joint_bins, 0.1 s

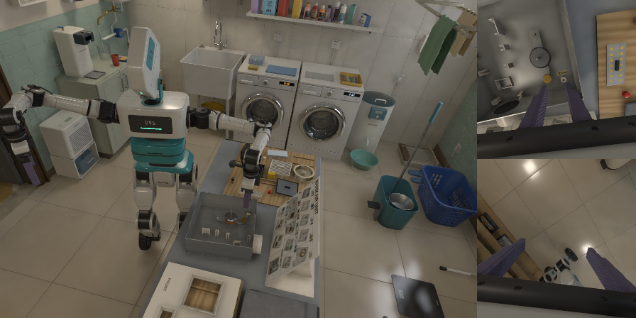R joints 141 59 -127 86 -67 101 -104, 450 -410 269, 0 0 -100, -82 -58 0, 128. L joints 83 79 -73 96 -91 100 -86, 417 477 125, 0 1 -100, -98 22 0, 36. Torso joints 361. Base. Camera 1364 372 1105, -79 4 -61, 0 100 7

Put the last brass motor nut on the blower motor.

128 128 128 128 128 128 128 255 126 142 130 137 131 127 147 72 128 128 128 128
